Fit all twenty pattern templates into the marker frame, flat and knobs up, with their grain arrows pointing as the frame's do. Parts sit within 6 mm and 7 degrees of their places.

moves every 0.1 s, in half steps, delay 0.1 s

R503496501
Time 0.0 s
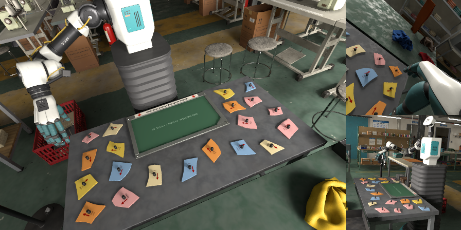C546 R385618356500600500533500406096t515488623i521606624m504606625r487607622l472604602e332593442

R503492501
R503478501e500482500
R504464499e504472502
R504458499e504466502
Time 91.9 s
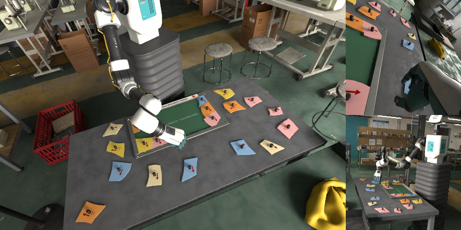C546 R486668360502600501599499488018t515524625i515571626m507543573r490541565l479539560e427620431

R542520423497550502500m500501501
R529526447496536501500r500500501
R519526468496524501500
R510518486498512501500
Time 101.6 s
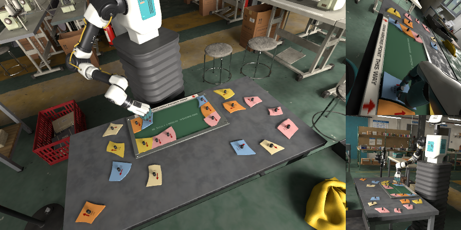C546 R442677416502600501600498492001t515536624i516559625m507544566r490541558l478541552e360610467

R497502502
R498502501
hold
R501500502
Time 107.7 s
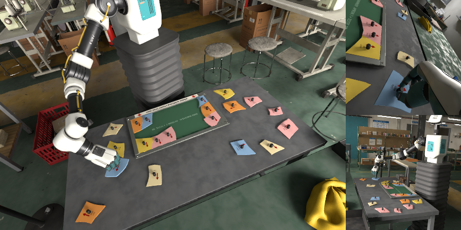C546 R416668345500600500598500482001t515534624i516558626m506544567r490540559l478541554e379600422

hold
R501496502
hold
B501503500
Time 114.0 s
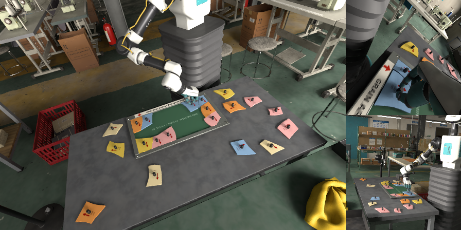C546 R506677441503600501594497535002t515534624i516557626m506545566r490542558l478540553e428603480

hold
R504498502
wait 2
Rt500504499i500496499
Rt500501500i500500501
Rt500498500i500502500
R503496501t500496500i499504499
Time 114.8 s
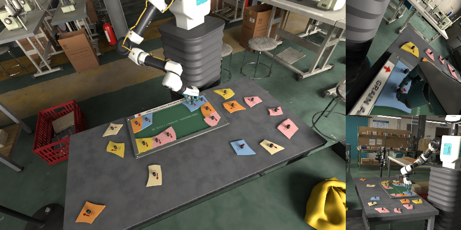C546 R507677442502600501594497535003t515533625i516558627m506545566r490542558l478540553e428604481

R503490501t500490500i499512499m500500502r500500502l500500502
R503484501t500490500i499513499m500501503r500499504l500499504
R503474501t501494500i500509500m500499506
R503464498i500503500r500500503l500500503
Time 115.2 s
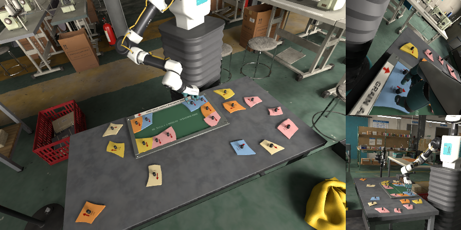C546 R507675442502600501594498534019t515523625i515570625m507545568r490541561l478540555e427603480

R512460485500506500500m500499504r500500503l500500502
R524464467500516500500i500499500r500500502
R539476444500528500500m500500502r500500502l501500502
R550488425500536500500r500500502
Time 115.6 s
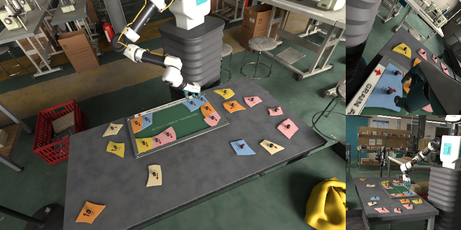C546 R509668437503600500596498528019t515523625i515571625m507544573r490541564l478540558e425597474

R561498408501544502500
R570498397499550503500r500499501l500499501
R574498392498552501500
R573498390498552501500
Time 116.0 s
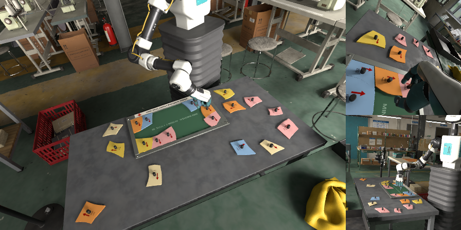C546 R522668418502600500600498496019t515523625i515570625m507544574r490541566l479539560e441614476

R572498388498554501500
R575498389499554503500
R573498390499554503500
R571496391497552502500
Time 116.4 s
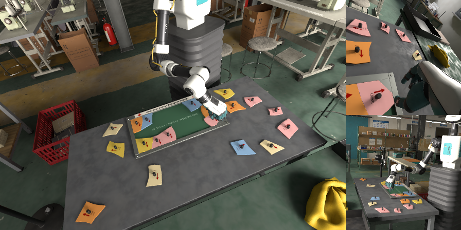C546 R537668395501600501592499460019t515523625i515570625m507544574r490540566l478539560e469625472

R570496390497554502500
R570498392497552502500
R561508405498546501500
R549520426498538501500
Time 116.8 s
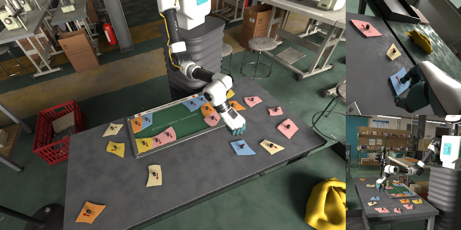C546 R551668373501600501571500430019t515523625i515570625m507544574r490540566l478539560e496622462

R533528449497528502500
R522528465497518502500
R509518484
hold
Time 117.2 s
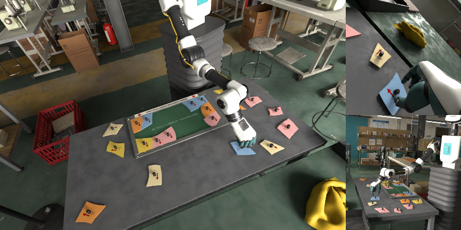C546 R558674363500600501558501418019t515523625i515570625m507544574r490540566l478539560e511613454

hold
hold
hold
hold
R499496503500502500500
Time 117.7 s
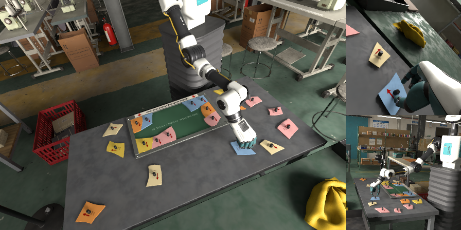C546 R558675362500600500558500418019t515523625i515570625m507544574r490540566l478539560e512612454

R498496504
hold
R498496504
hold
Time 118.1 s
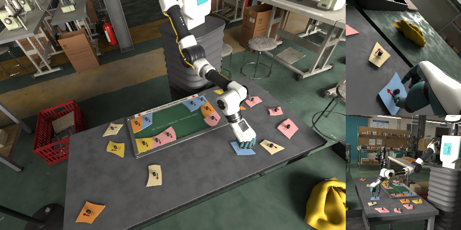C546 R558675363500600500557500418019t515523625i515570625m507544574r490540566l478539560e512613454

hold
R499504503t500506500i500495500
R499514503498500501500
R499520503i500495500
R499516503t499505500i500495500
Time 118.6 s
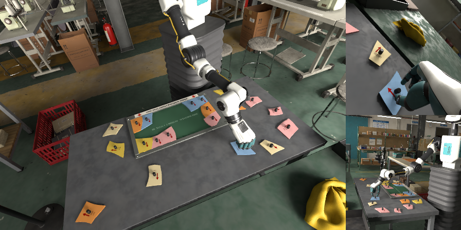C546 R557677363500600500557500418012t516528625i515566625m507544574r490540566l478539560e512612454

R499508503t499505500i500495500
Ri500495500
Rt500505500i500495500
Rt500505500i500495500
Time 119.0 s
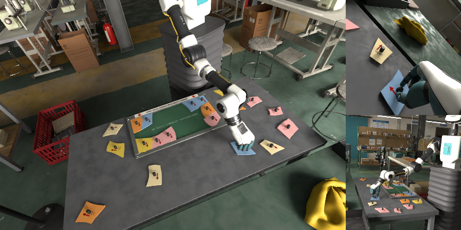C546 R557679363500600500557500418004t515533625i515561626m507544574r490540566l478539560e513612453

Rt500506500i501494500
Rt501504499i501496499
Rt501507497i501493497m500500498r500500498l501501498
R499496503m500500497r500500497
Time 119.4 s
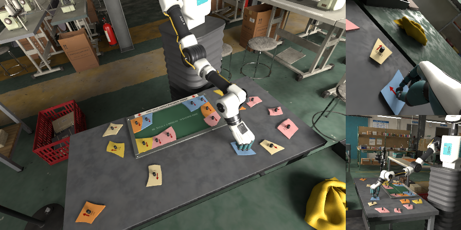C546 R557679363500600500557500418002t515534625i516559626m507544574r490540566l478539560e513612453

R501484502t500510497i501490497m500500497l501500497
R498468504m500500497r500500497l500500497
R483458514500506500500
R462456526500516500500t501509498m500500497r500500497l500500498
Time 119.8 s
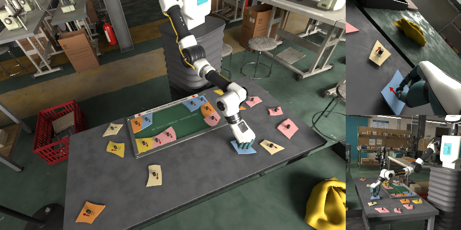C546 R557676363500600500557500418001t514535625i516558626m507544570r490540562l479539556e512613454

R438456540500526500500t502509498m500500497l500501498
R419460552500534500500
R400474566500544500500m500500497r500501498
R385488573500550500500
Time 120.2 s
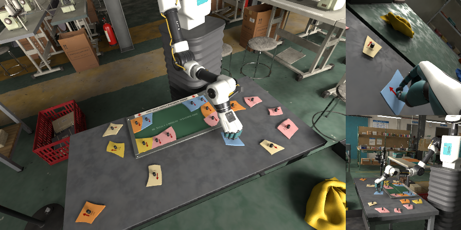C546 R543668371500600499539499408001t515535625i516558626m507544567r490540560l478540554e500622463

R380498576500552500500
R379498578502552499500
R380498576503552501500
R377500576501554502500
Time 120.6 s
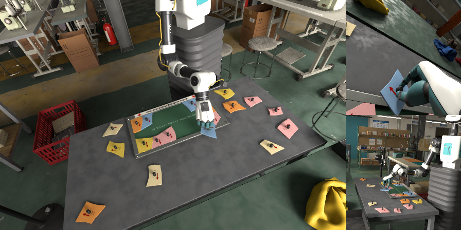C546 R519667386501600499504499400001t515535625i516558626m507544565r490541558l478540554e479629478

R377500576501554502500
R379498575501552502500
R379498575501554502500
R377500576501554502500
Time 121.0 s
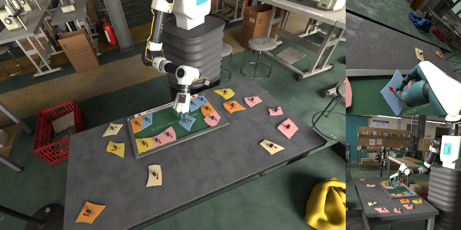C546 R493667401500600499467499406001t515535625i516558626m507544565r490541558l478540554e456626489

R379500575501554502500
R381502574503552501500
R394512565502546499500
R412524552501538502500
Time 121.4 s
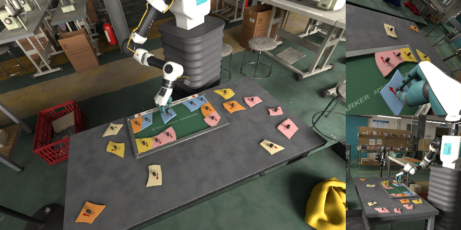C546 R469668417501600499435500424001t515535625i516558626m507544565r490541558l478540554e431611493

R441532538501528502500
R464530525501518502500
R482518512
R495506503501504502500
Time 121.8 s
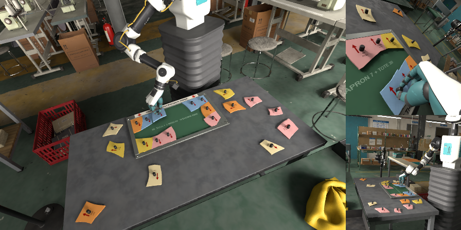C546 R457674424500600499423500436001t515535625i516558626m507544565r490541558l478540554e422601495

hold
hold
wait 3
R503498498
R505498497
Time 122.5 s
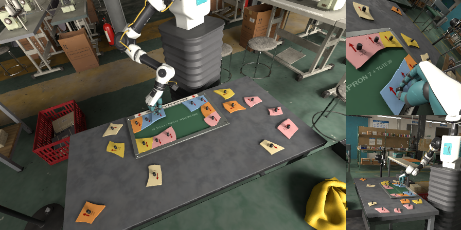C546 R457674424500600500422500437001t515535625i516558626m507544565r490541558l478540554e423602495

hold
hold
hold
R505498504501502502500
R506500505501506504500
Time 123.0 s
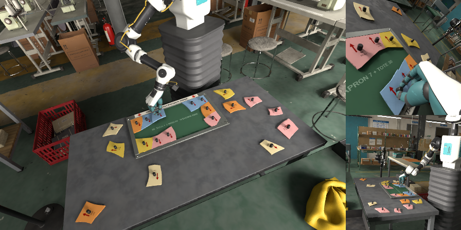C546 R457674423500600500422500437001t515535625i516558626m507544565r490541558l478540554e423602495

R508506504
R506512501
R501510502
R498504504
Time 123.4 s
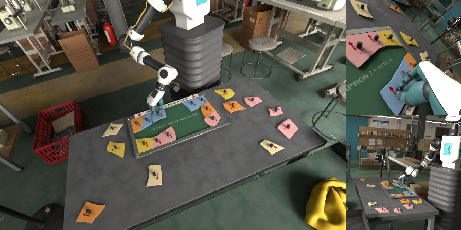C546 R458676424498600500421498439001t515535625i516558626m507544565r490541558l478540554e427607498

R496502505
R498500504
hold
hold
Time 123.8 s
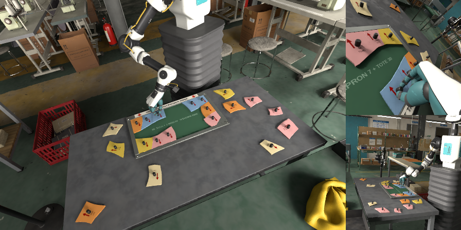C546 R457677425498600500421498439001t515535625i516558626m507544565r490541558l478540554e426606499

hold
Rt501505499i501496499
Rt500499500i500499500
Rt500498500i500502500
R503496501t500496500i499504500
R503490501t500491499i499510499m500500502r500500502l500500501
R503482501t500489499i499512499m500499505r500500503l500499504
R502472499t500492499i500508499m500500504r500500504
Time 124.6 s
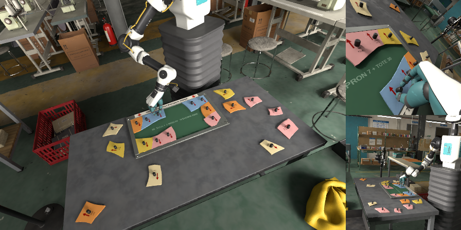C546 R457677425498600500421499439008t515530625i515563626m507544565r490541559l478540554e426606498

R503464498t500497500i500503500m499501504r500500504l501499504
R503462498m499501503
R504466499r500500502
R503476501m500500502r500500502l500500501
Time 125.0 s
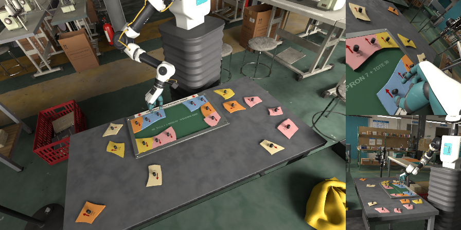C546 R457671425498600500421499439020t515523624i515571625m506544571r490541564l479539559e421599493

Rm500500502
hold
Rm500500502
hold
B499503505
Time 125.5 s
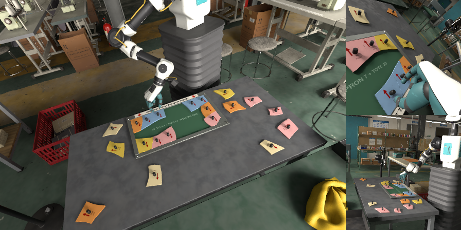C546 R456668425498600500421499439019t515523624i515571625m506544573r491541566l479539560e418594489

B497512519
B495524537
B493532549
B492534551
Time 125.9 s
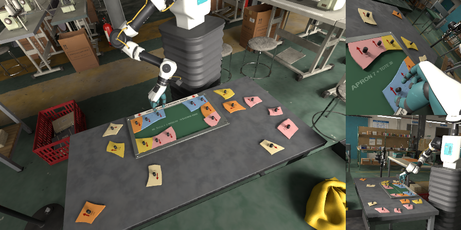C546 R464668425499600500424499435019t515523624i515571625m506544574r491541566l479539560e424594488

B494528542
B497516525
R494506492502500499500 B500507514
B505509521
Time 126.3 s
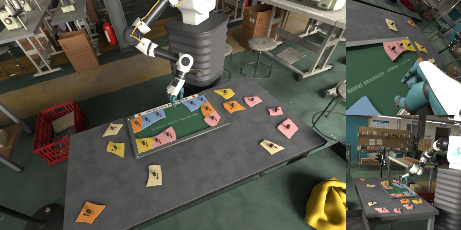C546 R487667431498600499432498426019t515523624i515571625m506544574r491541566l479539560e437594486

B510516537
B512523549
B512524550
B510520540
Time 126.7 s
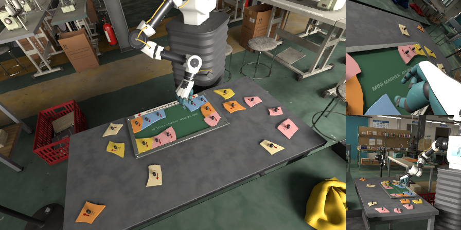C546 R503668427499600500440499420019t515523624i515571625m506544574r491541566l479539560e451595480

B506511523
hold
hold
hold
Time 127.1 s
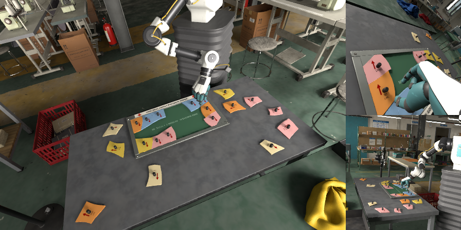C546 R521668429498600499446498416019t515523624i515571625m506544574r491541566l479539560e462594476

hold
hold
hold
hold
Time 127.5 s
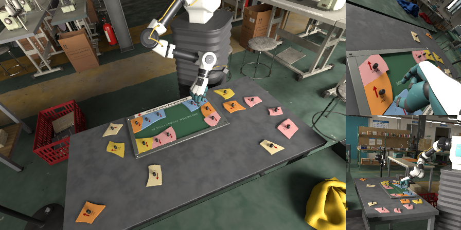C546 R519668429498600500446499416019t515523624i515571625m506544574r491541566l479539560e461594476

hold
hold
hold
R523496499500494500500
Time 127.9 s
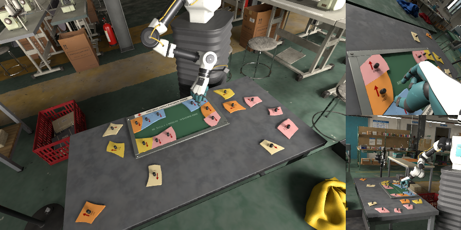C546 R519668429499600500446499416019t515523624i515571625m506544574r491541566l479539560e461594476

R545496496500488500500
R572498492500482500500
R590498487500476500500
R614498483500470500500
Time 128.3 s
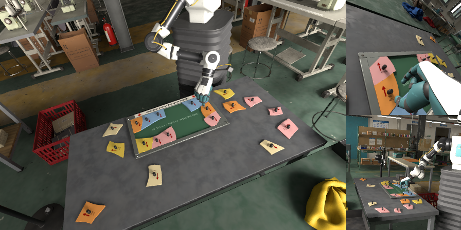C546 R526668428499600500452499412019t515523624i515571625m506544574r491541566l479539560e466605482

R626498480500466500500
R634498479500464500500
R635498481499462498500
R634498479499462498500
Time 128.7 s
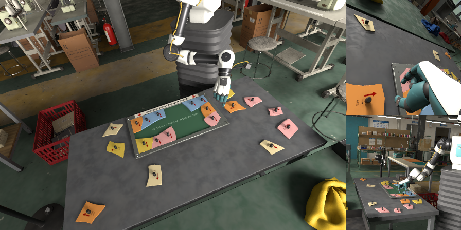C546 R551668424499600500474500404019t515523624i515571625m506544574r491541566l479539560e490625492

R634498479499462498500
R634498479499464498500
R632498481500464500500
R634498479500462500500
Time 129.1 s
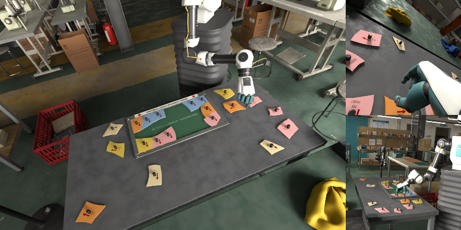C546 R578668420499600500500500400019t515523624i515571625m506544574r491541566l479539560e516631494

R629500480499464498500
R611510482501468497500
R590522487501474497500
R562530492499482498500
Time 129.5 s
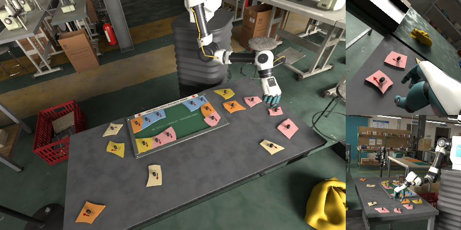C546 R605669415499600500525500403019t515523624i515571625m506544574r491541566l479539560e538629491

R538530496499488498500
R515518497
R503506501
hold
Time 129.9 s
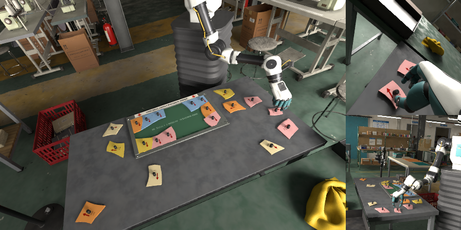C546 R615674414499600500534500406019t515523624i515571625m506544574r491541566l479539560e546627490

hold
hold
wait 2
R497496502
hold
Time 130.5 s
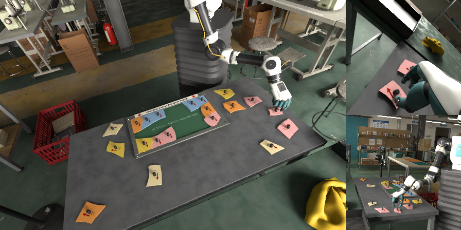C546 R615675414500600500534500406019t515523624i515571625m506544574r491541566l479539560e546627490

R497496502
hold
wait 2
R499508503t500506500i500495500
R501518504
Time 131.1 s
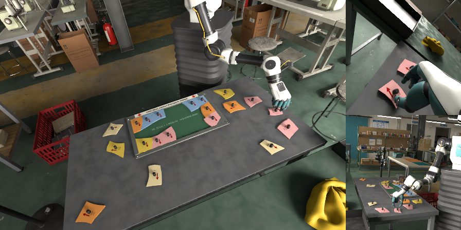C546 R614674414500600500534500406019t515523624i515571625m506544574r491541566l479539560e545627490

R501522504i500495500
R501518504t500505500i500495500
R499510503t500504500i500495500
Rt500504500i500495500
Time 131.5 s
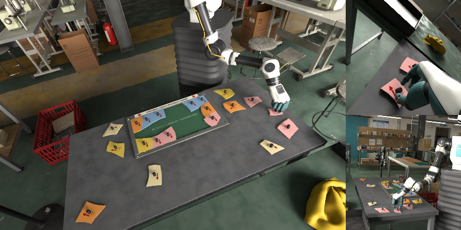C546 R614679414500600500534500406010t515529625i515565626m506544574r491541566l479539560e546627490

Rt500505500i500494500
Rt500505500i501494500
Rt500505500i501494500
Rt501503499i501496499
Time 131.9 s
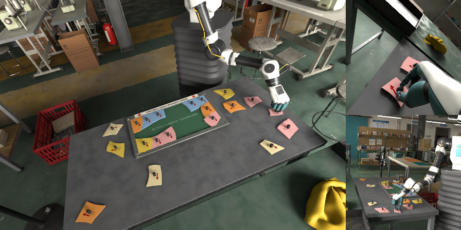C546 R614679414500600500534500406003t515534625i516559626m506544574r491541566l479539560e545627491

Rt501507497i501493497m500500497r500500497l500500498
R499496503l501500497
R501484502t500510498i501491498m500500497
R498468501i501491498m500500497r499500497l501500497
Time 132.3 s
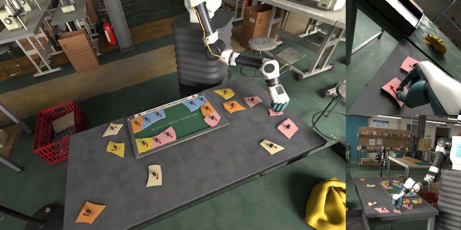C546 R614679414500600500534500406001t515535624i516558626m506544572r491541563l479539558e545627491

R483458500500506500500
R459456496500514500500m500500497r500500497l500500498
R429456492500522500500
R406460489500530500500t502509497m500500497r500501498l500501498
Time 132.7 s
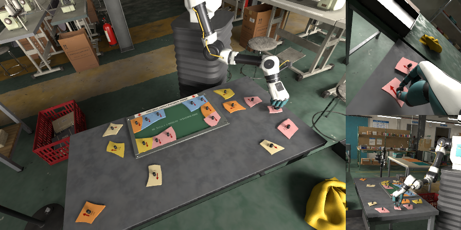C546 R611673414500600500530500405001t514535625i516558626m506544569r490541560l479539555e542628490

R385474487500538500500
R371488484500542500500
R363496484501544502500
R362496482499544503500
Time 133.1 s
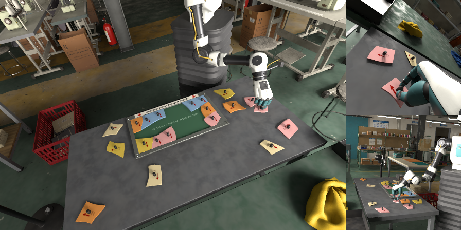C546 R588668410501600500506500400001t515535625i516558626m506544566r490541559l479540553e526629487

R363496484499544503500
R363496484500546500500
R362496482500546500500
R364496481501544502500
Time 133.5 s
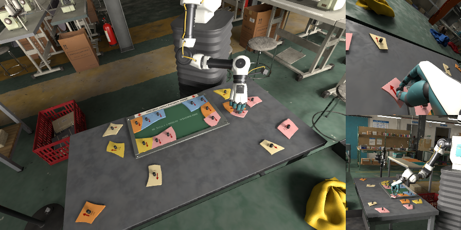C546 R560668407500600500474500403001t515535625i516558626m506544566r490541559l479540553e502625481

R365496483501544502500
R368498483501544502500
R383510485500538500500
R407522488500532500500
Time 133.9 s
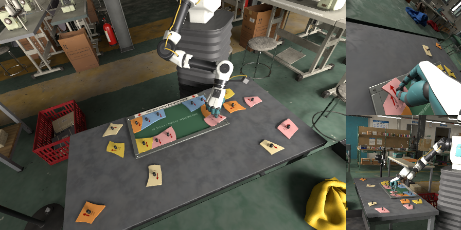C546 R532668403500600500446500416001t515535625i516558626m506544566r490541559l479540553e479606469

R435530493501524502500
R458528495499516503500
R482518498
R494504499
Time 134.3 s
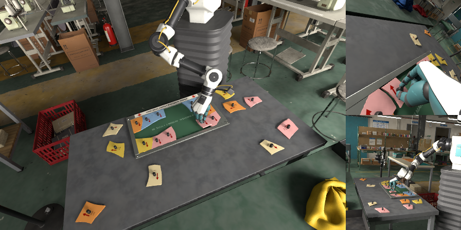C546 R517674400500600500432500427001t515535625i516558626m506544566r490541559l479540553e473598466

R501498502500500500500
hold
hold
R503496501
hold
